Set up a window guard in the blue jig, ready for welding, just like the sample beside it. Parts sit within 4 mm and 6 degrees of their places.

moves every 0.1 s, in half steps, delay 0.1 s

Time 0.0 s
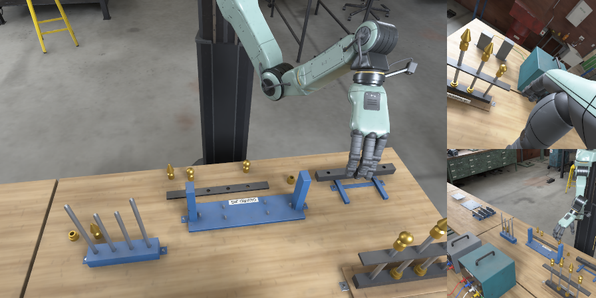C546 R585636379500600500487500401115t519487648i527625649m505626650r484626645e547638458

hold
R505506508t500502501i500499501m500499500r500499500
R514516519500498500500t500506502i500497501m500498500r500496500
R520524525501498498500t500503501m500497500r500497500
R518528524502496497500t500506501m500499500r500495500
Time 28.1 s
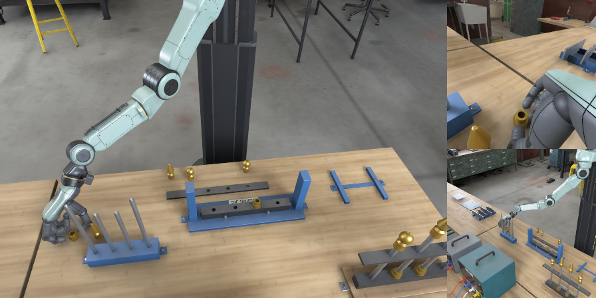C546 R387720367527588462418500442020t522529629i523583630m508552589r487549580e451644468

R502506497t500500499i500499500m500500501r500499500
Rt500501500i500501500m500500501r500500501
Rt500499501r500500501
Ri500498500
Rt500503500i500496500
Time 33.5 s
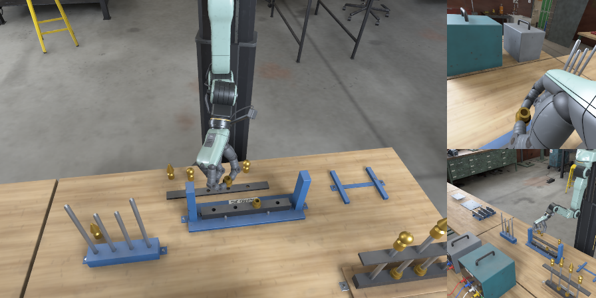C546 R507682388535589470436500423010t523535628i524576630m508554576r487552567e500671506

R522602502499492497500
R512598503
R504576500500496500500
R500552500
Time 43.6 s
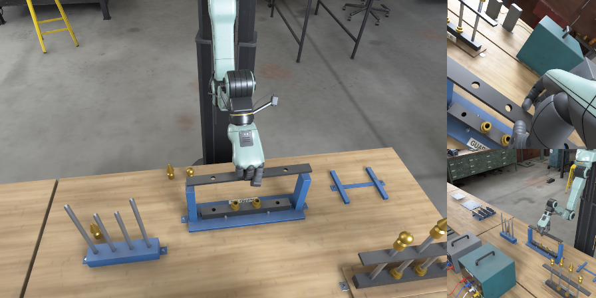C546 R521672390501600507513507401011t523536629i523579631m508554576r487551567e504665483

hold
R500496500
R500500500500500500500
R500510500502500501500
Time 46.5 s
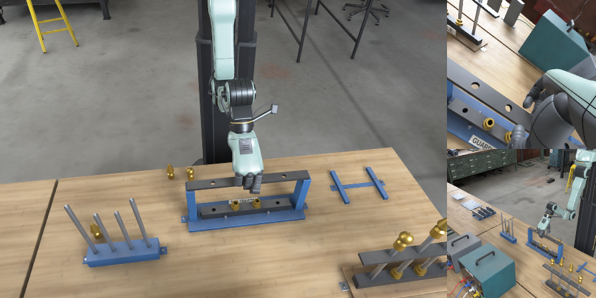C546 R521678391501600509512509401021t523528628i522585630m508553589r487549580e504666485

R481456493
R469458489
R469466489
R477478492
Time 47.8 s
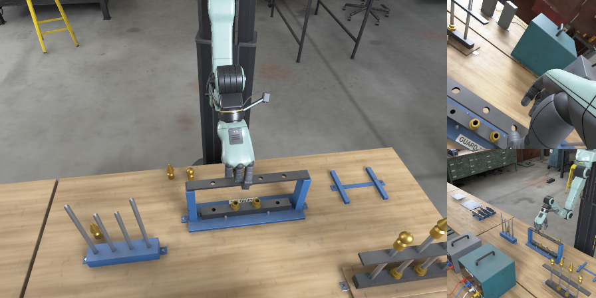C546 R514666388501600509512509401044t523515643i523604647m507555615r487549580e502663477

Rt497484499i504505500m502543511
Ri502503499m501521500
hold
hold
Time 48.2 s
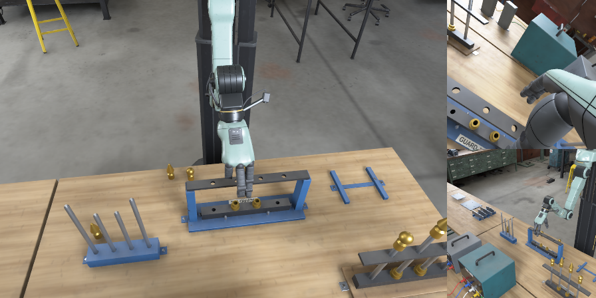C546 R514666388501600509512509401115t520488648i530622650m508622650r487549580e502663477

R487486499496504495500t500501501i501502500m501500500
R471476498495510490500t500503501i501500500m500498500
R453478499491516485500t500505501i501500500m500499500
R443484496489522481500t500510502i500497501m500497500r500500499
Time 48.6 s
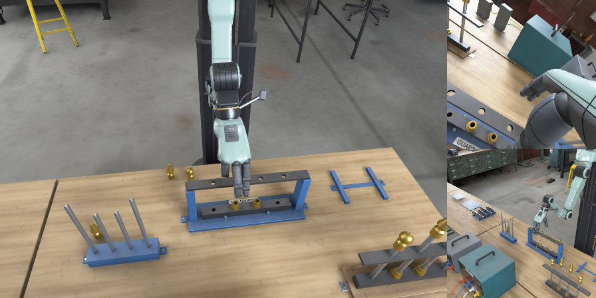C546 R510663387506600505507505400115t520489648i531623650m508624650r487549580e499663478

R443492496488524478500t500501500i500497500m500497500r500499500
R444496498488524478500t500501500i500496500m500495500r500500501
R442500498488524478500t500502499m500495500r500500501
R438502496488524478500i500497499m500495500
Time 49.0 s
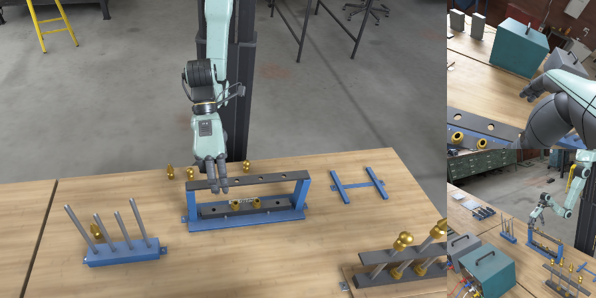C546 R500661386521598495492497400107t520494649i531619651m508621650r487548580e494665482

R434504496488526478500t500504500i500496500m500495500
R428504497485526479500t500505500i500496500m500495500
R427504496485524479500t500506500i500495500m500495500
R425504495488524478500m500495500
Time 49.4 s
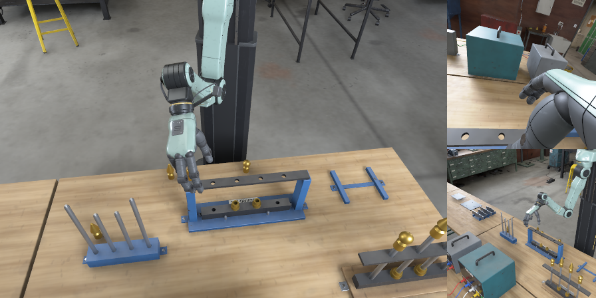C546 R486662385535592481472491404097t520498649i531615650m508614650r487548580e490667490

R423504493488526478500t500505500i500496500m500495500
R424502492487526480500t499505500i500495500m500495500
R426502493487524480500t499505500i500495500m500495500
R428502494485524479500t500505500i500495500m500495500
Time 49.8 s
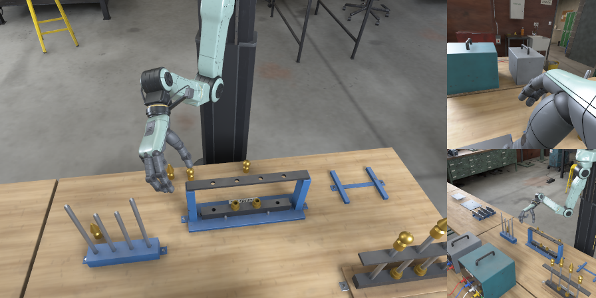C546 R469662383545582465453488413084t520505649i531609650m508608650r487548580e487668495

R429502492484524480500t500504500i500495500m500495500
R431500493482522484500t500504500i500495500m500495500
R433500493481522485500t500504500i500495500m500495500
R434500491482522484500t500504500i500495500m500495500
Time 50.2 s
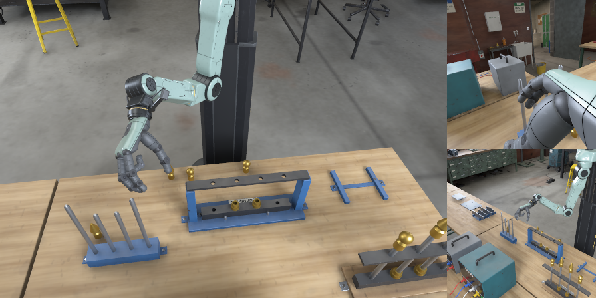C546 R454661380549569447437487424073t519510649i531602650m508602650r487548580e485669498

R433498490480522483500t500504500i500495500m500495500
R433496490480522483500t500504500i500495500m500495500
R433498490482522484500t500504500i500495500m500495500
R434498488482522484500t500504500i500495500m500495500
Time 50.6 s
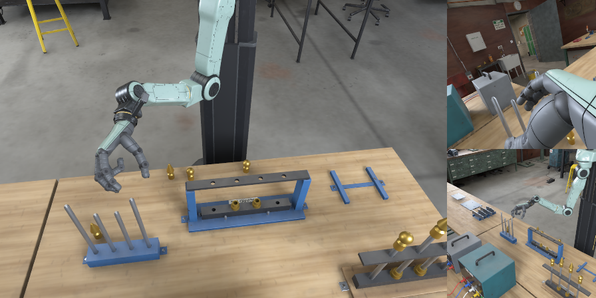C546 R439660377548554431424486437062t519515649i531596650m508596650r487548580e484669499

R438498489482522484500t500504500i500495500m500495500
R444498488482522484500t500505500i500495500m500495500
R449498486482522484500i500495500m500495500
R454498487480522483500t500505500i500495500m500495500
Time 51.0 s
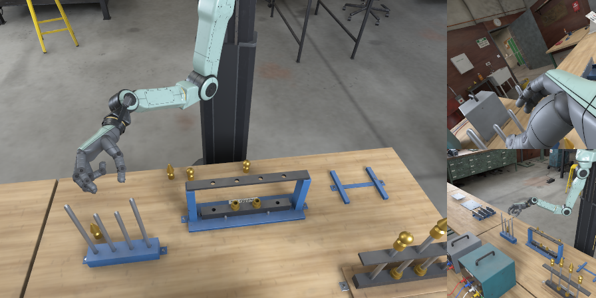C546 R424659374542537417413489452051t519520649i531590650m508590650r487548580e482668498

R459500486480522483500t500504500i500495500m500495500
R461500482482522484500t500505500i500495500m500495500
R458500468484522485500t500504500i500495500m500495500
R457500456484520485500t500504500i500495500m500495500
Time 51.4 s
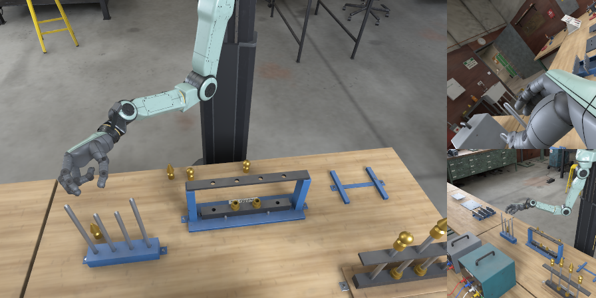C546 R413658370529518406405497469038t520526649i531583650m508583650r487548580e480667496

R473502457489514488500t500504500
R493504467493510493500t500505500
R502502482t500505500i500499500
Rt500504499i500497499m500498499r500500499
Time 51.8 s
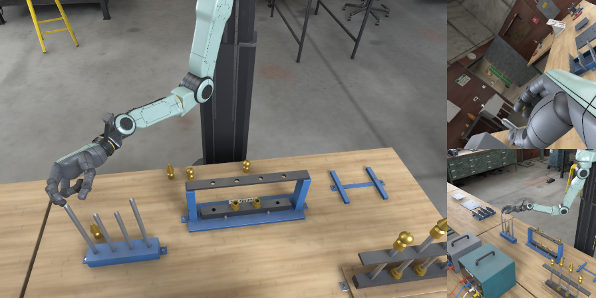C546 R407658361522508403402502478030t520530649i531579650m508579650r487548580e478666491

Rt501508498i499495499m500495499r500500496
Rt500501500i500501500m501500500r500500499
Ri500502501m500502501r500500501
Rt499497501m500503501
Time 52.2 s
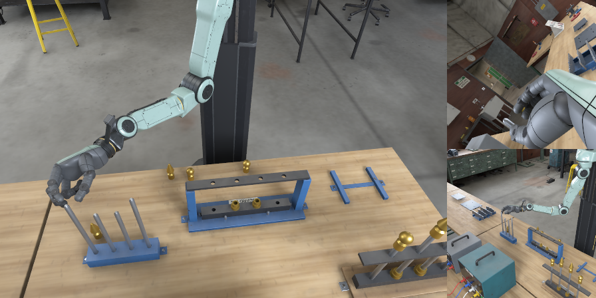C546 R408658361521508403402502479020t520537648i530576649m508576649r487548578e478666491

R504500491
R506502473
R507504464i500499500
R506502468t500504499i500497499m500498499r500500499
